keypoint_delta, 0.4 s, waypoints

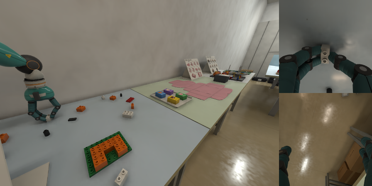R 501 45 -28, 0 100 -1, -87 0 49, 126, tips 0 -75 146, 12 74 147, -12 74 147. L -433 270 367, -4 100 -2, 86 4 50, 9, tips 0 13 144, 12 -14 146, -12 -13 146. Base. Head 22 22. Camera 292, 0 38 92, 100 0 0

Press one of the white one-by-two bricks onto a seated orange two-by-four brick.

Ri500500500m500500500 L544467472493499494506500508t500469481i500525487m500526487
